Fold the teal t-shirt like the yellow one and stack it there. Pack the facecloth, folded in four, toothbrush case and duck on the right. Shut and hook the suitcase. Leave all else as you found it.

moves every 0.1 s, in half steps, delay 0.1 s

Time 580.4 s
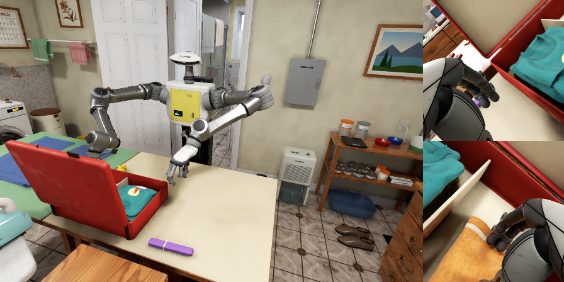C523 R371659464504599513471513405048t513519634i526583635m507583635r489544571e346575561 L470631449494600493556509582059t512487634i525411635m507411635r489457571e562555514

R499476504494498502500e497486503 L499502456498492501500
R499472504494498502500e494490506 L499502449496492501500
R502468506492498501500e492490507 L501504444494490502500
R503470508492498501500i500500499 L502510440494490502500
R501464510492498503500 L502512435494488502500
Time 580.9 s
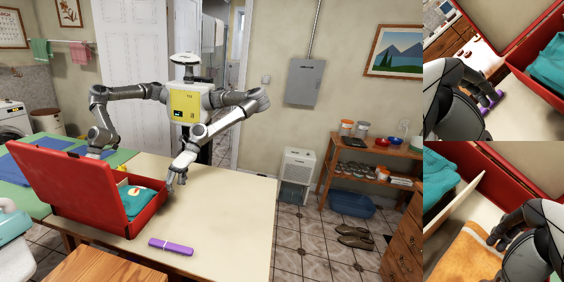C523 R371653464502600507472507404047t513519634i525582636m507583635r489544571e343570564 L470633435494599490550512586061t512488634i525411635m507410635r489457571e556558511

R504464511492498503500 L500514434494488502500
R503464514492498503500 L501518432492488503500
R502466516494498500500 L501520432492488503500e457534479
R503466520494498500500 L502524434492488503500e452536479
R504466522494498500500 L501524436494486502500
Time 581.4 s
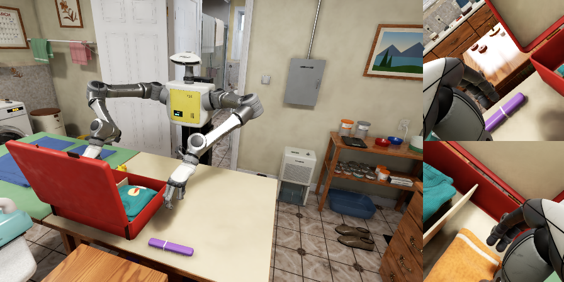C523 R372643468500600500474500404047t513519634i525582635m507583635r489544571e339566569 L470639415493599485540516590061t512488634i525411635m507410635r489457571e547565506

R504468524494498502500 L503528442494486502500
R506470523494498502500 L502530446494486502500
R506474523494498502500 L502532453494486500500
R506476523 L502532459494488500500
R503480520496500501500 L501530466496490499500
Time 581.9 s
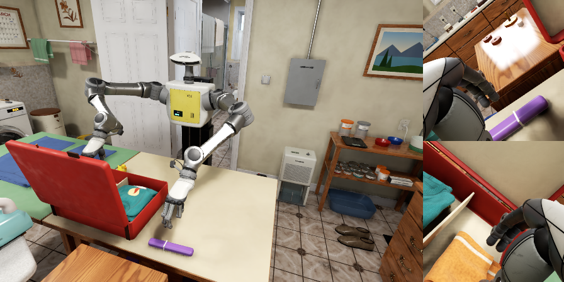C523 R373637472499600495475495403047t513519634i525582635m507583635r489544571e335563574 L471646403494598482530519593061t512488634i525411635m507410635r489457571e537575502

R502484518496500501500 L501526472496492501500
R502490512 L501514485496494501500
hold
hold
hold
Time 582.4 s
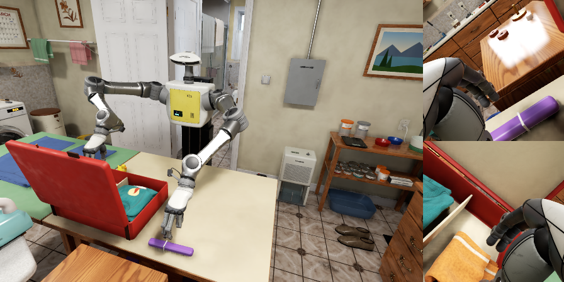C523 R373635474498600493475493403047t513519634i525582635m507583635r489544571e334562576 L471650399494598480526521594061t512488634i525411635m507410635r489457571e533580502

hold
hold
R503500516e499496503 L498500501t501496500i500504500m500503500
R507498531 L499504496502500499500t500498500i500501500m500501500
R509498543502502499500 L497508492t500493500i500503500m500503500r500500499
R511498547502504499500 L497508492502500499500t500498500r500500501
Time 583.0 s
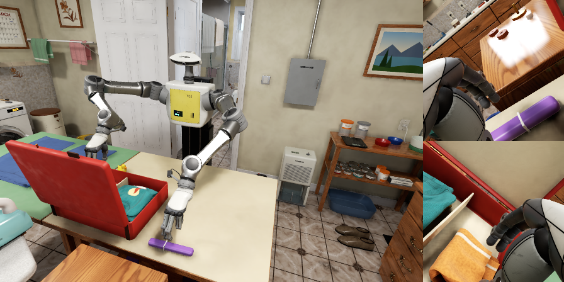C523 R374635479498600494475493404047t513519634i525582635m507583635r489544571e332561578 L471651397494598481526520594056t513485634i525413635m507412635r489457571e530580501

R513500553504504499500 L497512492504500499500t500498500m500501500r500500501
R514500557504504499500 L499512490t500494500i500504500m500504500r500500499
R515498560e490494519 L497512492502500499500t500499500i501500500m500501500r500500499
R516498562504504499500e492488518 L500514494501498497500t500495500i500503500m500503500
R516500562504504499500 L499514496503498497500t500503500i500499500m500499500r500500501
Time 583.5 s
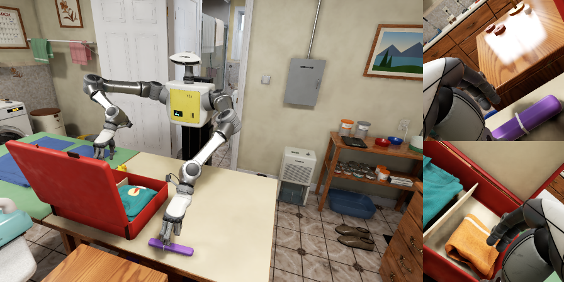C523 R378635495499600496470496405047t513519634i525582635m507583635r489544571e328559585 L470655394496599484526517595048t514480634i526416635m507416635r489457571e523583501

R516504562504506499500 L499516498m500500501
R515512560504506499500 L498516501502500499500i500499500m500499500
R516518558504506499500 L499518503502500499500
R515526554504506501500 L501518502
R512532551504506501500 L501516502
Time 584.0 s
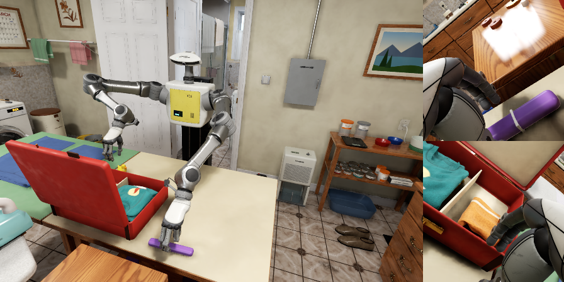C523 R381639508499600498466498406047t513519634i525582635m507583635r489544571e325562589 L470660393496599486526514595051t513483634i525415635m507415635r489457571e517588501

R512534545504506499500e497518499 L501516504502500499500
R510532541e496516501 L501514504
R510528535502504499500 L500510506
R508524529 L502508506
R507514519502502499500
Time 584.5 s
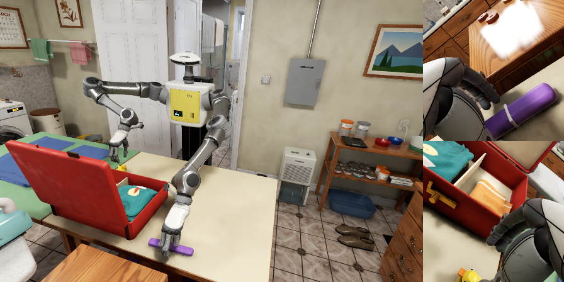C523 R384647518500600499462499407047t513519634i525582635m507583635r489544571e324566590 L470664392496599487526513596051t513483634i525415635m507415635r489457571e513591502

hold
R501500502 L501500508
hold
hold
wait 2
R503498501 L500500506500500500500
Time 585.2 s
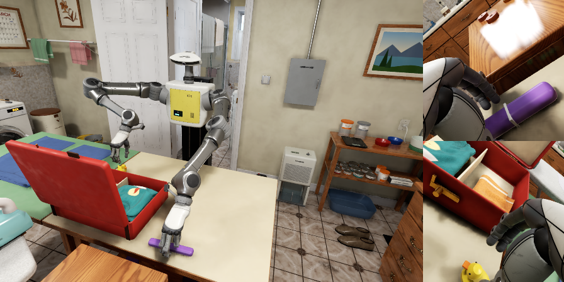C523 R384648518500600500462500408047t513519634i525582635m507583635r489544571e324567590 L470664393496599487526513596051t513483634i525415635m507415635r489457571e513592502

R502496499
hold
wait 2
Lt501496500i500503500m500503500
L503500508t501495500i500505500m500505500
Li500505500
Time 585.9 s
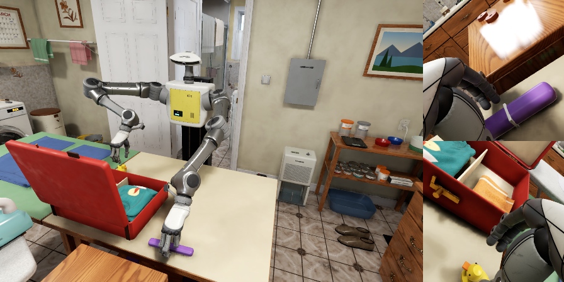C523 R384647518500600500462500408047t513519634i525582635m507583635r489544571e324567590 L470664393497599488526513596049t513482634i525417635m507416635r489457571e513592502

L503500508t501495500i500505500m500505500
Lt501496500i500505500m500505500
Li500505500m500505500
Lt501496500i500505500m500505500
Lt501496500i500505500m500505500
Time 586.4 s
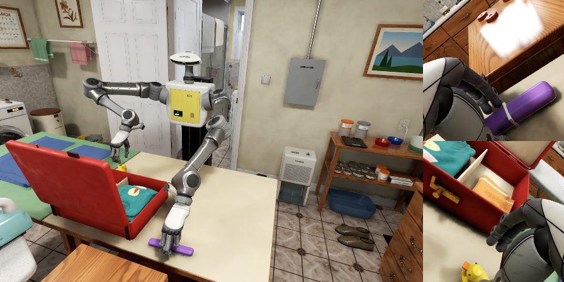C523 R384647518500600500462500408047t513519634i525582635m507583635r489544571e324567590 L470664393497599488526513596035t514477634i525425635m507425635r489457571e513592502

Lt501495500i500505500m500505500
Lt501495500i500505500m500505500
Lt501495500i500505500m500505500
Lt500498500i500505500m500505500
Lt500496499i500501499m500501499
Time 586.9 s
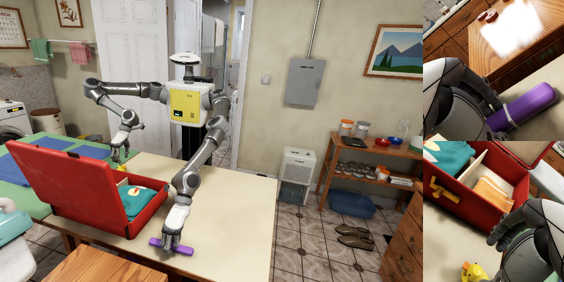C523 R384647518500600500462500408047t513519634i525582635m507583635r489544571e324567590 L470664393497599488526513596025t515473634i526431636m507431636r489457571e513592502

Lt501490497i499503498m500503498r500500498
Lt501484496i499505498m500505497r500500497
Lt501485496i499506498r500500497
Lt501486497i499507499m499506498r500500497
Lt501487497i499507498r500500497
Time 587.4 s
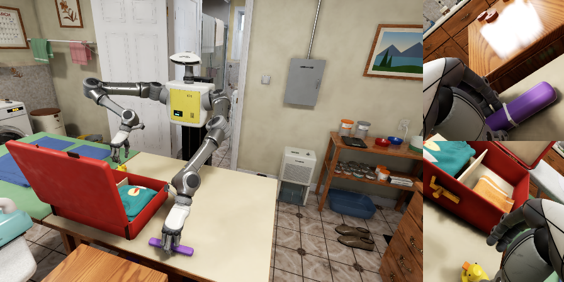C523 R384647518500600500462500408047t513519634i525582635m507583635r489544571e324567590 L470665393497599488526513596023t515471634i525431635m507431635r489457568e513592502

Lt501487497r500500497
Lt501487497m500507498r500500497
L503498508t501487497r500499497
L504496511t501486497r500499497
Lt501487497r500499497e499496498
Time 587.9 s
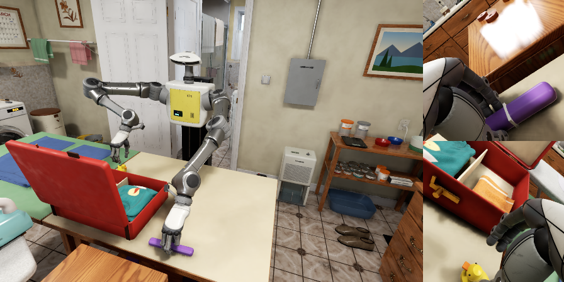C523 R384647518500600500462500408047t513519634i525582635m507583635r489544571e324567590 L470664393497599488526513596023t515471634i525432635m507431635r489456563e514591502

Lt501486496r500499498
Lt501486496r500499498
Lt501486496r500499499
L503494508t500486497r500499499
L503486508t500486497
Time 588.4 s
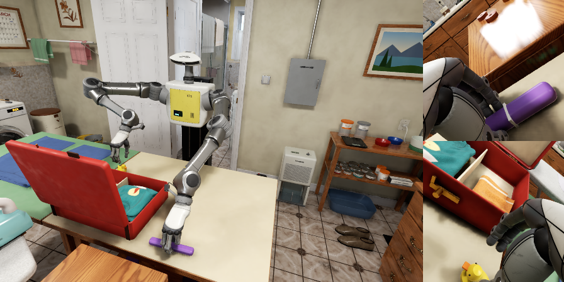C523 R384647518500600500462500408047t513519634i525582635m507583635r489544571e324567590 L470664393496599488526513596023t515471634i525432635m507432635r489454560e515590501

L503478509t500486497
L502470512t500486496
L505466513t500486496
L505464513t500486496
L505466513t500486496
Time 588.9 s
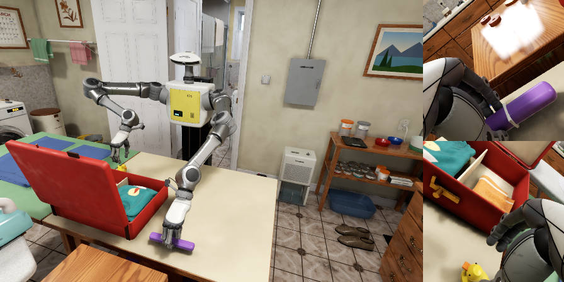C523 R384647518500600500462500408047t513519634i525582635m507583635r489544571e324567590 L471658395497599487526513596023t515471634i525432635m507432635r489454560e520584501

L504472511t500486497
L503478509t500486497
Lt500486497
Lt500486496
Lt500486496
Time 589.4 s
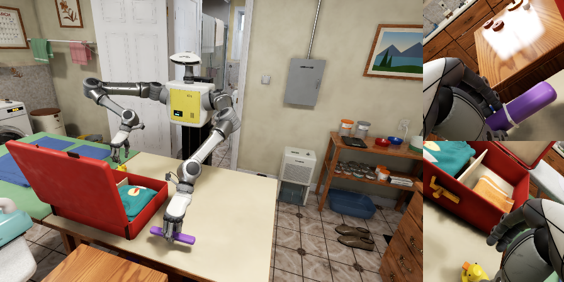C523 R384647518500600500462500408047t513519634i525582635m507583635r489544571e324567590 L471654396497599487526513596023t515471634i525432635m507432635r489454560e523581501

Lt500486496
Lt500486496
Lt500486497
L499496504t500486497m499506497
Lt500486497
Lt500486496
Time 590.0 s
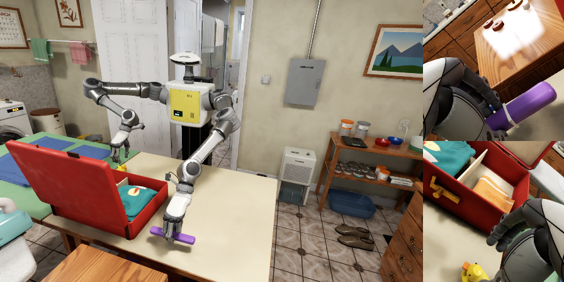C523 R384647518500600500462500408047t513519634i525582635m507583635r489544571e324567590 L471654396496599487526513596023t515471634i525432635m506432635r489454560e523581501

Lt500486497
Lt500486497m500506498
Lt500486497
L503488509500502500500t500486497e498492501
L505474520500506500500t500486497e515474501
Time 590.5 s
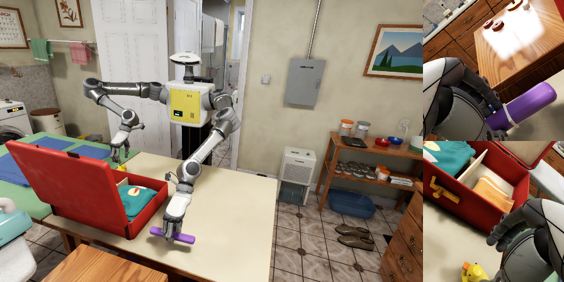C523 R384647518500600500462500408047t513519634i525582635m507583635r489544571e324567590 L471653396496599488527513595023t515471634i525432635m507432635r489454560e523580501

L508462527500510500500t500486496
L504458530500510500500t499486496
L503458531500512500500t499486496
L501458533500512500500t499486497
L500456536501514502500t499486497
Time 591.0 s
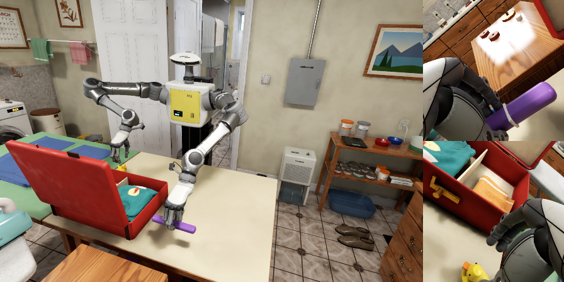C523 R384647518500600500462500408047t513519634i525582635m507583635r489544571e324567590 L472643402496599487536514592023t515471634i525432635m507432635r489454560e533570502

L496458537503514501500t499486497
L494466538502516499500t499486496
L492472537500516500500t499486496
L488480538500518500500t499486496
L482482538500522500500t499486497e503478503
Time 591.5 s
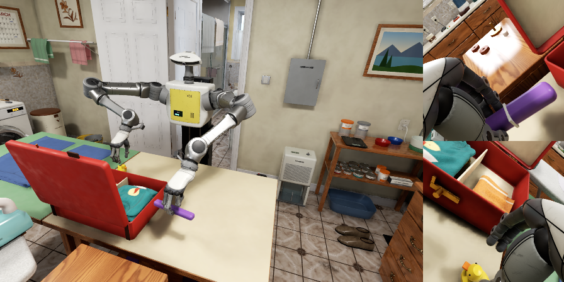C523 R384647518500600500462500408047t513519634i525582635m507583635r489544571e324567590 L470636411494599488548514587023t515471634i525432635m507432635r489454560e541563504

L475484543502524499500t499486497
L469486545502524499500t499486497
L461486550500526500500t499486496
L453488553500526500500t499486496
L445488554500526500500t499486496i499506499
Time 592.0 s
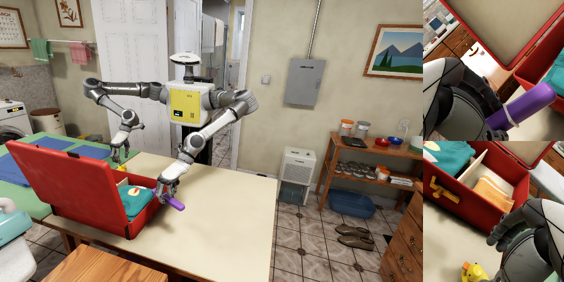C523 R384647518500600500462500408047t513519634i525582635m507583635r489544571e324567590 L461632422492599489566514574023t515471634i525432635m507432635r489454560e542558505

L439488556501526502500t499486496e475486496
L435488555500528500500t499486497
L431490556500528500500t498486496
L427492556500528500500t498486497
L427494556500530500500t498486496
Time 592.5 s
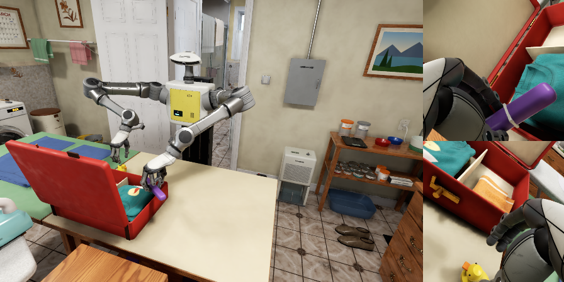C523 R384647518500600500462500408047t513519634i525582635m507583635r489544571e324567590 L441630436489599491583514554023t515471634i525432636m507432635r489454560e537555505

L427494552500530500500t498486496
L428496547500528500500t498486496e452510492
L429498545500528500500t498486496e450518490
L428498543498526501500t498486497e450524490
L426500543498524501500t498486497e448530491
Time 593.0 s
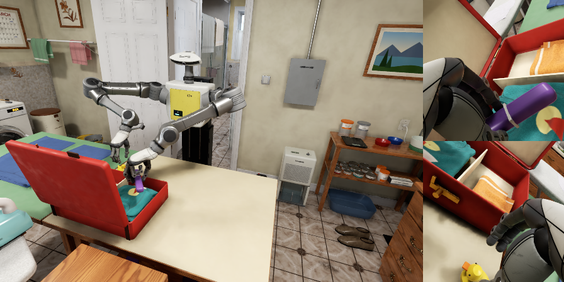C523 R384647518500600500462500408047t513519634i525582635m507583635r489544571e324567590 L422630447487599493594514531023t515471634i525432636m507432635r489454560e526557503

L424500542498524501500t498486497e442528493
L422502543499524503500t498486496
L420502543499524503500t498486496
L421506541498522501500t498486496
L424504538498522501500t498486496
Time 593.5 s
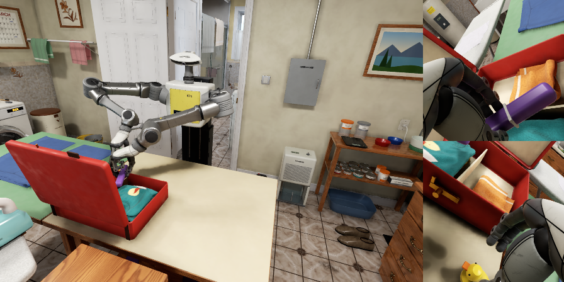C523 R384647518500600500462500408047t513519634i525582635m507583635r489544571e324567590 L404631457486599495598515513023t515471634i525432636m507432635r489454560e511565501

L428508536498522501500t498486496e427538505
L434508534499522503500t497486496e428538507
L439508530499522503500t497486496
L447510525498520501500t497487496
L455510522498520501500t497486496
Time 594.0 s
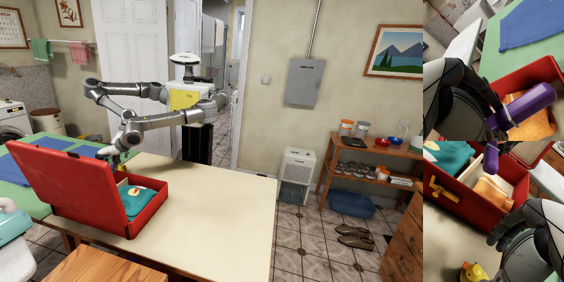C523 R384647518500600500462500408047t513519634i525582635m507583635r489544571e324567590 L386634464485599497599515493023t515471634i525432636m507432635r489454560e495573503

L462510520498518501500t497486497m500506498
L469518515498514501500t497486497
L477526513498510501500t497486497
L481536511499506503500t497486496
L484546510498504501500t497486496
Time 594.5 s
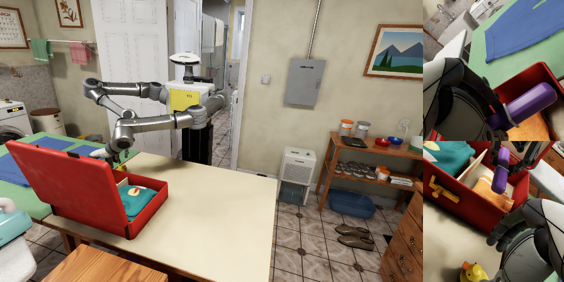C523 R384647518500600500462500408047t513519634i525582635m507583635r489544571e324567590 L377641468483599498597516481023t515471634i525432636m507431635r489454560e484581507

L490552508500504500500t497486496e462534520
L496550506t497487496
L501544502t497487496
L503542503t497487497
L503536503t497487497
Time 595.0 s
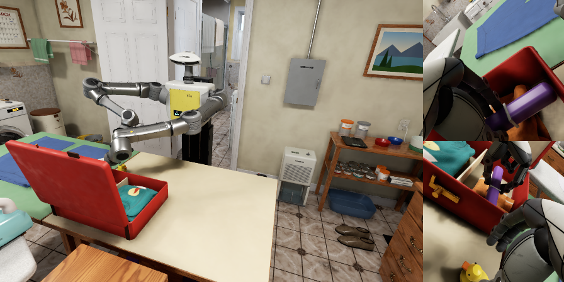C523 R384647518500600500462500408047t513519634i525582635m507583635r489544571e324567590 L376654468484599498597516480023t515471634i525432636m507432635r489454560e479589510

L503534503t497487497
L503522503t497486496i500506498
Lt501484497i499508498m500507498
Lt501485497
Lt501485497
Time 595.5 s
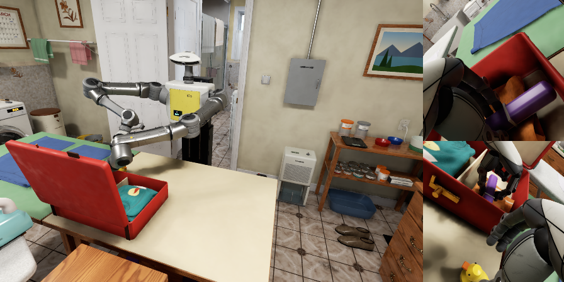C523 R384647518500600500462500408047t513519634i525582635m507583635r489544571e324567590 L376658468484599498597516480023t515471634i525432636m507431636r489454560e477592511

L505498502500502500500t501484496i499509498m499509497
L503500503t501488497i499506498m499506498r500500501
L504502505t500497499i500498499m500498499r500501505
Lt499506500i500490500m500490500r500501506
Lt499508500i500489500m500489500r500503508
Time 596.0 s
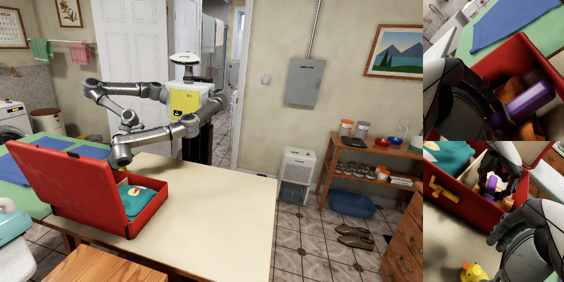C523 R384647518500600500462500408047t513519634i525582635m507583635r489544571e324567590 L376659468484599498597515479031t515473634i525426636m507425635r489455565e477593511

Lt498509500i500490500m500490500r500502507
Lt499507500i500496500m500496500
Lt499505500
L503496503i500501500m500501500
L503486503
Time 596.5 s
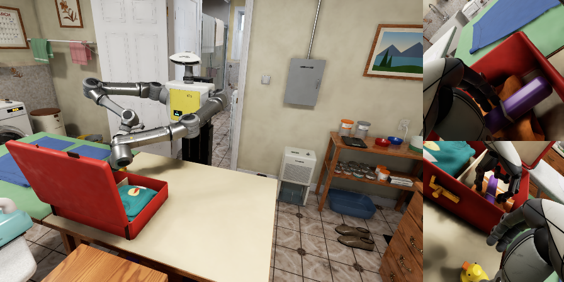C523 R384647518500600500462500408047t513519634i525582635m507583635r489544571e324567590 L376659468484599498597515479045t513481634i525419636m507419635r489457571e477593511

L505468502
L505454502t500499500
L507446502t500498500
L511440502500496500500t500497500e517462488
L518436502500492500500e530452483
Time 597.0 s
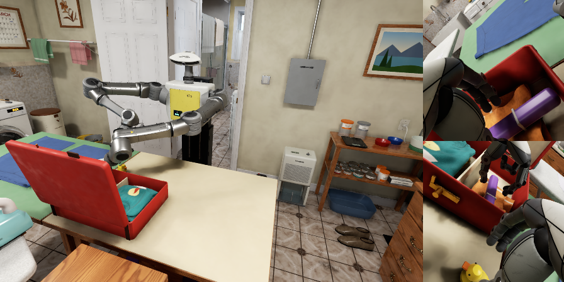C523 R384647518500600500462500408047t513519634i525582635m507583635r489544571e324567590 L376648468484599498597515480044t514480634i525420636m507420635r489457571e481586509

L530432502500490500500e548450479
L545430501500488500500e561448476
L555440499500484500500e567444478
L558450496501482502500e569446484
R503500503 L562464495503478501500
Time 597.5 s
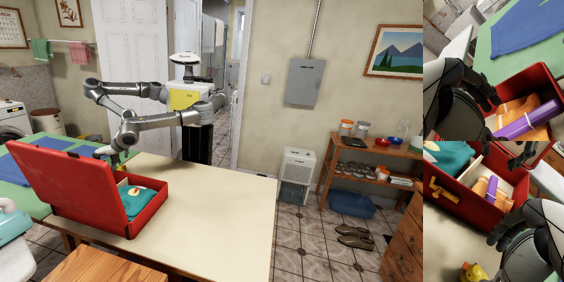C523 R384647518500600500462500408047t513519634i525582635m507583635r489544571e324567590 L388632467484599495599516494043t514479634i525420636m507420635r489457571e498571503

L566468494504474501500
R503498501 L569472492504472499500
L573476491504472499500e558444503
L576478488504474499500e556444508
L578480487504474501500
